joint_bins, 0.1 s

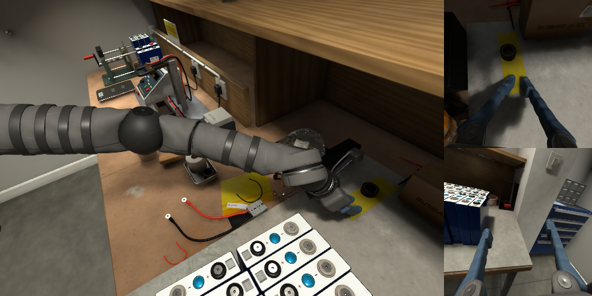R joints -44 19 66 122 -87 49 -89, 306 -609 1008, 99 -5 -14, 1 -92 39, 124. L joints 71 4 -85 38 -142 51 26, 824 55 819, 62 -9 -78, -14 -99 0, 14. Camera 471 -176 1359, 14 73 -67, 95 -30 -13

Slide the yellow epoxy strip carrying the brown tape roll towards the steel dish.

128 128 128 128 128 128 128 255 130 128 127 129 135 139 120 30
